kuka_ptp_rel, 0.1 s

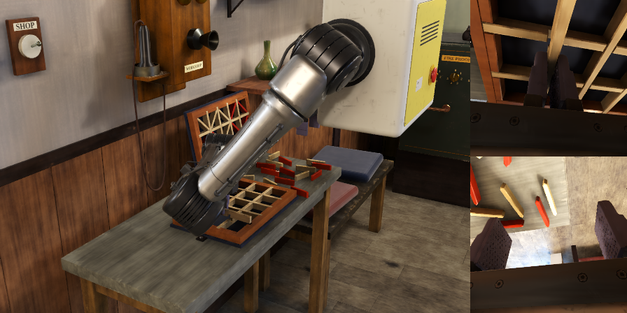R joints -5 60 -5 111 58 -92 20, 371 -470 133, 0 0 -100, 0 -100 0, 94. L joints 34 26 -69 107 39 -94 70, 383 75 51, 3 0 -100, 1 -100 0, 8. Torso joints 346. Camera -315 1119 668, 49 -80 -35, -85 -53 -1

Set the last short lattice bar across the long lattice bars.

L: PTP_REL {A1 -0.19, A2 0.13, A3 -0.07, A4 0.31, A5 -0.14, A6 -0.03, A7 0.17}
L: GRIP(0.0)
